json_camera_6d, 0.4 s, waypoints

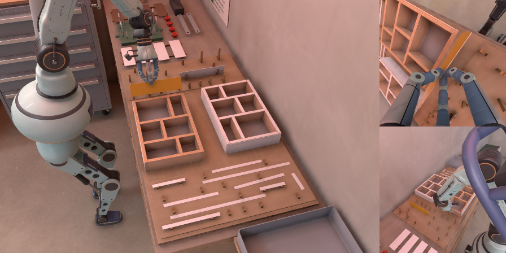R -166 -190 1515, 12 95 27, -19 -25 95, 0, tips 0 -7 147, 6 5 146, -6 5 146. Base. Camera 1079, 0 -70 -72
{"arm": {"position": [-0.166, -0.190, 1.515], "rotation": [-0.974, 0.166, -0.154, -0.193, -0.248, 0.949], "gripper": 0.000, "thumb": [0.000, -0.007, 0.147], "index": [0.006, 0.005, 0.146], "middle": [-0.006, 0.005, 0.146]}, "base": [0.000, 0.000, 0.000]}

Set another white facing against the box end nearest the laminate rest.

{"arm": {"position": [-0.165, -0.170, 1.530], "rotation": [-0.972, 0.178, -0.154, -0.195, -0.246, 0.949], "gripper": 0.000, "thumb": [-0.002, 0.004, 0.141], "index": [-0.004, -0.003, 0.140], "middle": [0.002, -0.002, 0.141]}, "base": [0.000, 0.000, 0.000]}
